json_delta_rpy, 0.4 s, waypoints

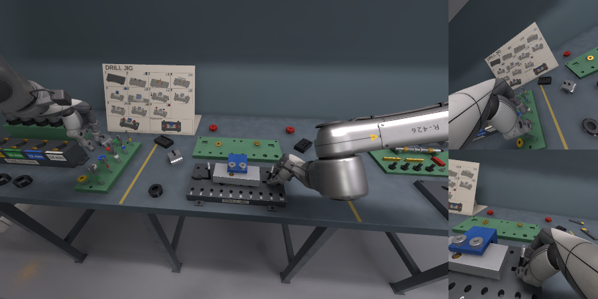R 501 -108 46, 11 45 -89, 98 -20 3, 0, tips 17 40 134, 17 59 136, 7 49 69, -11 46 61. L 462 380 192, 0 0 -100, -97 -23 0, 6, tips 16 -34 134, 17 -67 135, 7 -47 80, -11 -43 71. Base. Head 5 40. Camera 138 8 465, 76 7 -65, 9 -100 0

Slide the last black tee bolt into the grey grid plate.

{"right": {"position": {"x": -0.3, "y": 15.6, "z": 0.0}, "rotation": {"roll": 0.0, "pitch": 0.0, "yaw": -0.1}, "thumb": {"thumb_x": -2.0, "thumb_y": 6.9, "thumb_z": -2.7}, "index": {"index_x": 0.9, "index_y": -6.8, "index_z": -2.6}, "middle": {"middle_x": -0.1, "middle_y": -0.6, "middle_z": 0.5}, "ring": {"ring_x": 0.0, "ring_y": 0.0, "ring_z": -0.1}}, "left": {"position": {"x": 0.2, "y": 0.7, "z": -0.1}, "rotation": {"roll": -0.1, "pitch": 0.0, "yaw": 0.0}, "thumb": {"thumb_x": 0.0, "thumb_y": 0.0, "thumb_z": -0.8}, "index": {"index_x": -0.1, "index_y": 0.2, "index_z": -0.1}, "middle": {"middle_x": -0.1, "middle_y": -0.1, "middle_z": 0.2}, "ring": {"ring_x": 0.0, "ring_y": 0.0, "ring_z": 0.1}}, "base": {"forward": 0.1, "left": 0.1, "turn_left": 0.0}}
